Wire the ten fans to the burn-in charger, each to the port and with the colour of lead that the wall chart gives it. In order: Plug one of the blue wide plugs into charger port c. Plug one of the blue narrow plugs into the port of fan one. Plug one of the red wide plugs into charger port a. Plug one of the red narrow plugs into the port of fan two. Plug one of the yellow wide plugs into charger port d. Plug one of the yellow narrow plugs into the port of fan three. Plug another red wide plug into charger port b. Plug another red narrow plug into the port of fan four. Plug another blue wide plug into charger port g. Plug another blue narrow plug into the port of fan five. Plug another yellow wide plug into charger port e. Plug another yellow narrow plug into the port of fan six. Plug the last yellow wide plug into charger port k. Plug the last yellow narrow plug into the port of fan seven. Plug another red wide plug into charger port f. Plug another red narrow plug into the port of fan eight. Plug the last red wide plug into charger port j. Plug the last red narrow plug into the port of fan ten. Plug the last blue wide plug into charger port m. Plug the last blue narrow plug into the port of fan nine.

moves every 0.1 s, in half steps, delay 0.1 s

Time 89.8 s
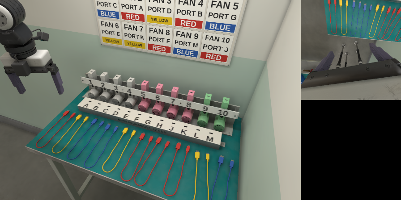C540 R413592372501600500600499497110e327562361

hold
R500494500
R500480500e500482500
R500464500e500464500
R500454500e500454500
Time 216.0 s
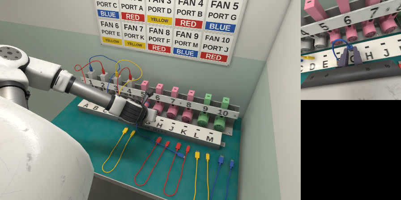C540 R494653411526569567593501463016e401566366

hold
hold
hold
hold
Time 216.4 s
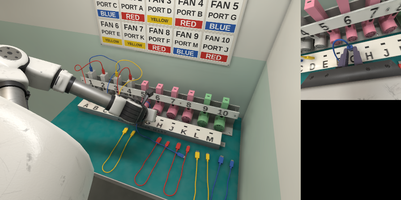C540 R494653411526569567593501463016e401566366

hold
hold
hold
hold
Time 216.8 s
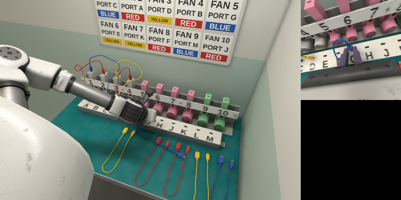C540 R494653411526569567593501463016e401566366

hold
hold
R502504501
R502508501
R501510503499498502500
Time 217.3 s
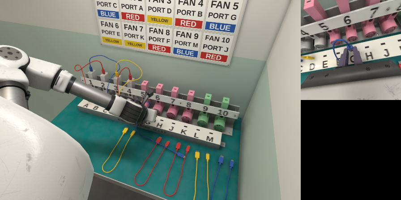C540 R494654411526570567593501463016e402566366

R501510503
R501510503
R499510502
R498510503
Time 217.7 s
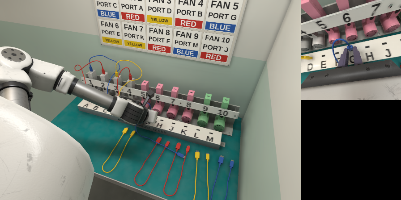C540 R494656411525570567593501464016e403568367

R498512503
R501512503
R503512502497500501500
R503514502497500501500
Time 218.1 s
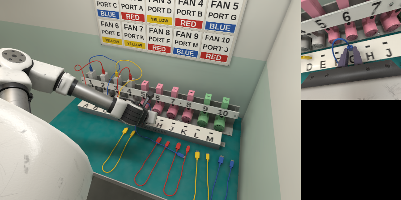C540 R494657411525570567593501464016e403569368

R501514503
R501516503
R501520505
R501522505
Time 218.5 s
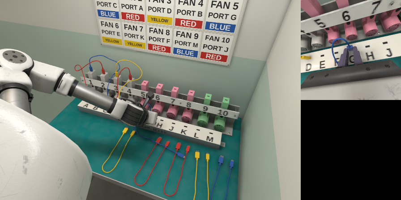C540 R494658411525570567593501464016e403570368

R501520505
hold
hold
R501508503
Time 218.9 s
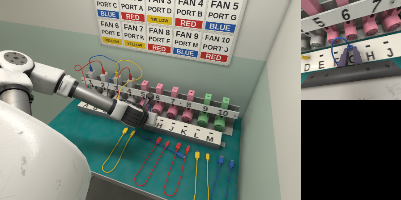C540 R494658411525569568593501464016e403571368

R500500500
R498498499
hold
hold
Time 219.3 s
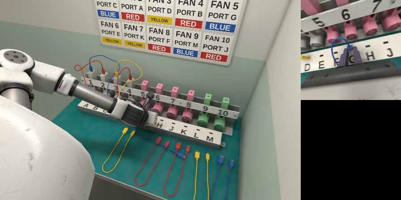C540 R494658411525570566593501464016e403569368

R501498498500500500514
hold
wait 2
R498498499
hold
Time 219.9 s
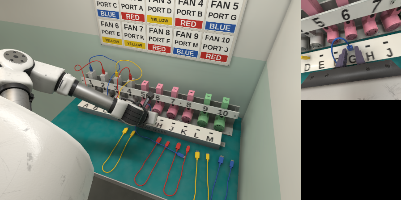C540 R494658411525570567593501464030e403569368

hold
hold
R496490491
R494478480497498501500
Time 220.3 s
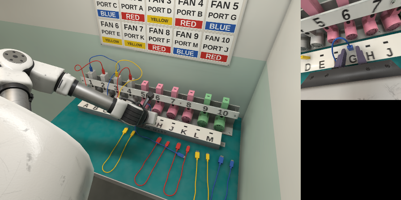C540 R494657411525570566593501464030e402569367

R491464457490492501500e489470487
R495458439478482501497e487488490
R503462422457466502500e496516502
R514474412437450504500e526516518
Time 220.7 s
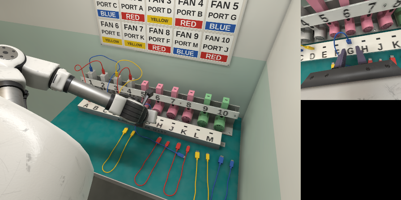C540 R493650399517580558597497476030e400566366

R531486411424440494500e538524526
R547494419424436479500
R558506432421434464500
R566512442420432454500
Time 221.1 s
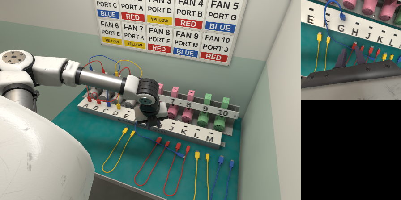C540 R501648383513598515596484524027e404575370

R569514448418432454500
R570514451415436459500
R564520457419442464500
R555528463430450469500
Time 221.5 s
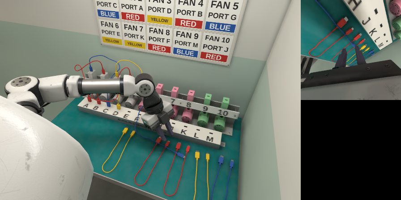C540 R515651373543586474569488572027e401598369

R539530475452464475500
R524528487474478482500
R512518496490488489500
hold
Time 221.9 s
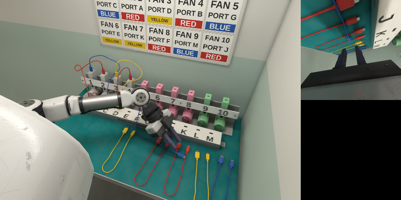C540 R520657370560572464553498585027e399612365

hold
hold
R505514499493500503497
R512528496487500506494
R518544490485502509500
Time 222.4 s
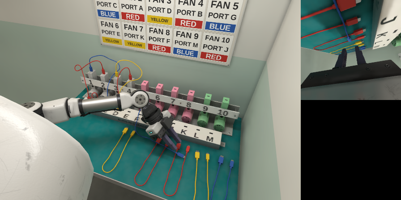C540 R521659369559571463552501585027e400614365

R520548486485502509500
R515540488490500508500
R509524494
hold
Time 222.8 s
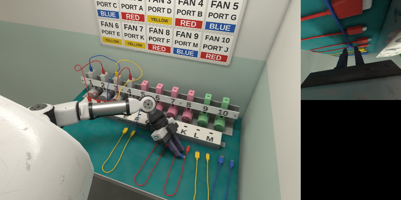C540 R524667367555571456553511584021e406617367

R500502500500500500500
hold
R500500500500500500479
hold
hold
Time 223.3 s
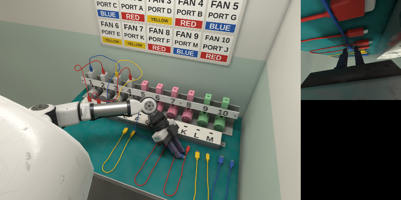C540 R525668367555571456553511584020e406617367

hold
hold
hold
hold
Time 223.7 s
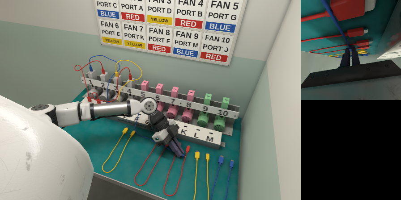C540 R525668367555571456553511584007e406617367

hold
R499486502
R496466502502500504500
R487438506509500515500
R473416509518500528500
R454406518528500543500
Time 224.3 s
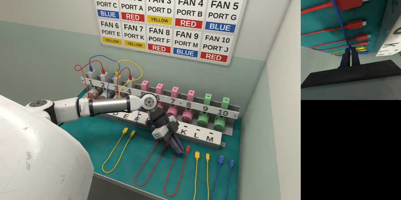C540 R523659368550576459552511585007e406605370

R435406526533498553500
R425406531538498561500
R421406536541498563500
R427410547540498562500e549362488
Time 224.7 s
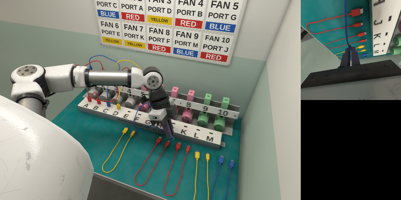C540 R510640373518596481547508588007e411571372

R434418563536498560500e554412493
R448432585532496555500e564442499
R459446606527496552500e572452502
R466454617526496549500e582456501
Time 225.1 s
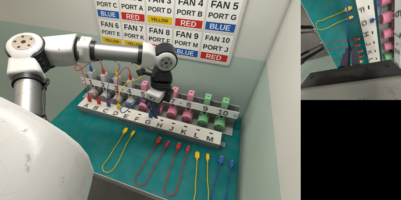C540 R498624387480598505542504591007e422556371

R468456621525496548500
R471460623525496543500
R475468625523496540500
R480486624519498535500
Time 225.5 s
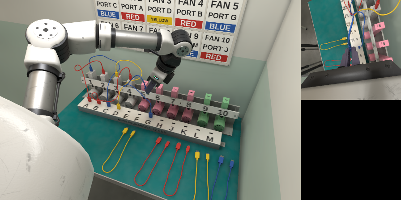C540 R492615411450585519538501592007e438552371

R487500621516498528500e579520509
R493518604511498521500
R498532581508500514500
R501548552
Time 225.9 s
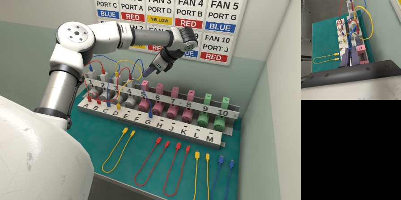C540 R489615433436572525535499594007e452557373

R503552533
R501544517
R502530508
R501516503500500500500
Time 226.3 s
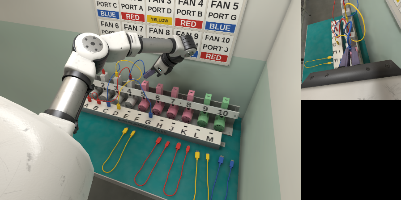C540 R490624439434571526536499593007e455563375

hold
hold
R500500500
hold
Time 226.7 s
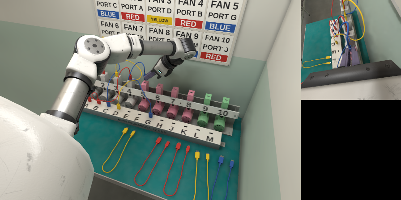C540 R490625440434571526536499593007e455564375

hold
hold
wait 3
R500504500
R499508502498500499500
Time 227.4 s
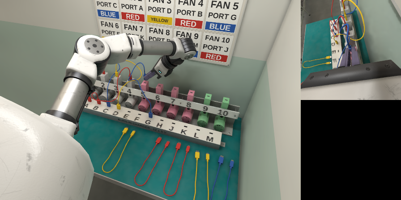C540 R490625440434571526536499593007e455564375

R497512501497502498500
R497512501496502495500
R500512500
R503510499
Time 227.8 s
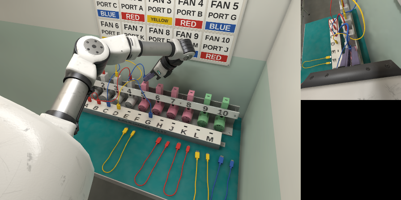C540 R489627440436573525537500593007e454565375

R503510499
R501510498
R497514501
R496516502
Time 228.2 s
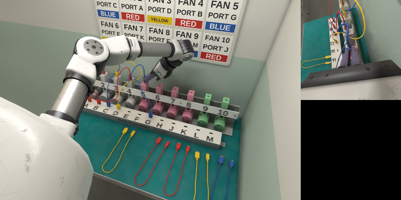C540 R490628440436572526537500593007e454565375

R496518502
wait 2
R497516501
R497512501
R496506502
